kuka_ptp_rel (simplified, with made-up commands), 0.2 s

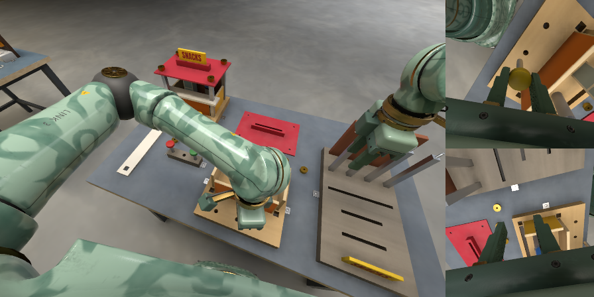R joints 101 57 -90 118 130 -112 17, 430 -249 248, 0 0 -100, -99 17 0, 40. L joints 90 8 -100 122 110 -104 70, 282 -11 147, 0 1 -100, 98 22 0, 30. Torso joints 316. Base. Camera 147 14 583, 59 12 -80, 19 -98 0

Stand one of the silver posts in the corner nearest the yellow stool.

R: PTP_REL {A1 0.52, A2 2.35, A3 1.42, A4 -8.03, A5 2.16, A6 -3.27, A7 -8.55}
L: PTP_REL {A1 -3.13, A2 -6.94, A3 -1.24, A4 -8.54, A5 -2.68, A6 1.00, A7 -1.47}
L: GRIP(20.0)
